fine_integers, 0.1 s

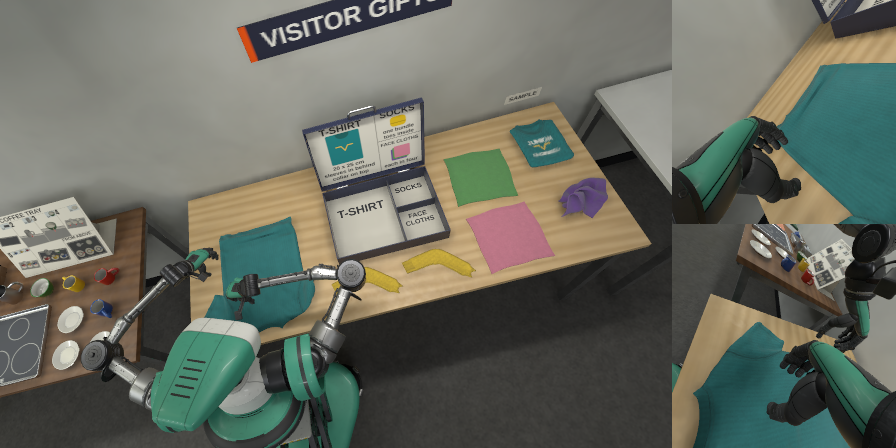R 389 21 920, -1 0 -100, 47 88 0, 54, tips 15 12 125, 21 81 126, 4 81 125, -12 82 121, -28 83 110. L 562 135 926, 4 -2 -100, -90 43 -5, 55, tips 15 -12 124, 21 -82 125, 4 -81 125, -12 -82 122, -27 -84 109. Base. Camera -146 -447 2270, 48 4 -87, -21 -97 -16
38910,2095,92038,-7583,-30426,-17,5422,1512,1219,12467,2137,8143,12574,359,8138,12501,-1216,8197,12128,-2779,8342,10951,56211,13490,92595,-16653,26342,-600,5458,1504,-1198,12415,2120,-8161,12538,380,-8149,12528,-1247,-8167,12181,-2748,-8392,10916,0,0,0

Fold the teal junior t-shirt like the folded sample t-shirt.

39351,5014,92100,-7391,-30486,-47,5398,1495,1194,12482,2141,8138,12577,355,8124,12500,-1213,8216,12130,-2772,8360,10947,59677,13666,92553,-17463,25600,-874,5452,1545,-1204,12413,2120,-8181,12539,379,-8134,12526,-1244,-8185,12183,-2743,-8409,10913,9,3,0
